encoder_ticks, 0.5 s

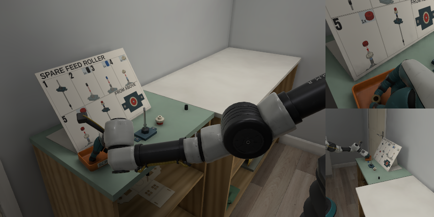R joints 48 -1 29 -48 -49 120, 711 -302 27, 55 7 -83, 12 -99 0, 3, tips 15 33 124, 16 58 125, 7 45 63, -10 42 56, -22 42 51. Torso joints 360. Base. Camera 376 288 524, 15 -88 -46, -99 -17 -1
2597,2035,2373,1500,1493,3410,3,15,33,124,16,58,125,7,45,63,-10,42,56,-22,42,51,360,0,0,2048

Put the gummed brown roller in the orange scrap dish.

2598,2036,2372,1500,1494,3410,8,15,29,125,16,63,125,7,45,63,-11,42,56,-21,42,52,360,0,0,2048
